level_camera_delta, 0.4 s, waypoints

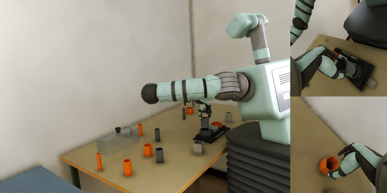R 295 442 1666, 0 100 0, -72 0 70, 40, tips 13 3 104, 13 75 105, 5 37 62. L 292 390 1186, -6 99 -12, -87 -11 -47, 25, tips 13 -13 104, 13 -64 106, 5 -38 53. Base. Camera 507, -2 20 98, 100 8 0

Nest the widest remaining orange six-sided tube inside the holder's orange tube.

R501519502500499501497t500501501i500499500m500500500 L498509500500500499485t501487498i501513498m500500500 B500500500
